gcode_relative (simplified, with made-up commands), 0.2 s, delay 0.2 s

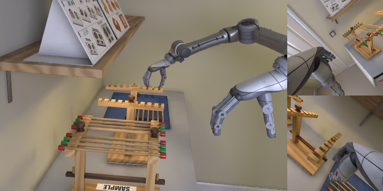R 741 -521 265, 5 5 -100, 98 19 5, 42, tips 14 21 134, 25 80 136, 6 80 135, -11 80 131. L 519 429 461, 0 0 -100, -100 0 0, 104, tips 9 10 133, 25 -112 135, 6 -113 135, -11 -113 131. Base. Camera 717 1145 755, 4 -95 -31, -100 -7 6

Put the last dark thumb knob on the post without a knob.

T1 G91 G1 X-10.9 Y-19.6 Z-43.3 A-0.6 B0.6 C3.3 S42.3
